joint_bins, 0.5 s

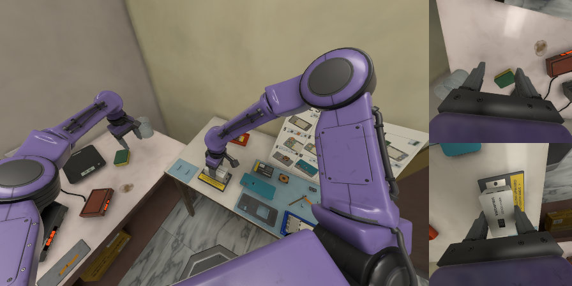R joints 135 14 26 111 -35 -46 20, 454 -140 59, 1 0 -100, -68 74 -1, 55. L joints 101 13 57 37 -29 -98 91, 678 203 132, 1 0 -100, -68 74 -1, 65. Torso joints 714. Base. Head -18 48. Camera 120 -24 629, 64 -21 -74, -31 -95 0

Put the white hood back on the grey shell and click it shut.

136 131 129 132 132 123 128 126 131 132 127 136 127 131 130 175 128 128 128 128 128 128
